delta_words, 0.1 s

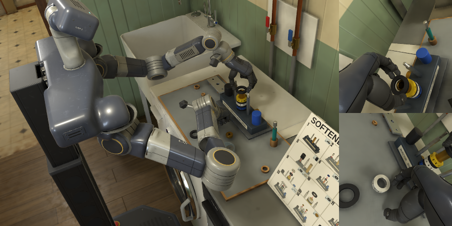R 55 940 997, 0 100 0, 47 0 88, 51, tips 15 13 125, 24 79 126, 7 80 125, -9 40 66, -21 39 59. L 175 823 1089, 0 100 0, -95 0 31, 40, tips 15 -16 124, 24 -72 126, 6 -72 125, -10 -41 62, -22 -40 56. Base. Camera 1839, -9 64 76, 99 15 0

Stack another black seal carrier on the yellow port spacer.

R right 0t500500500i500500500m500500500r500500500l500500499 L right 2 down 4 tipaway 0 close 15t500496500i500501500m500503499r500500500l501500501
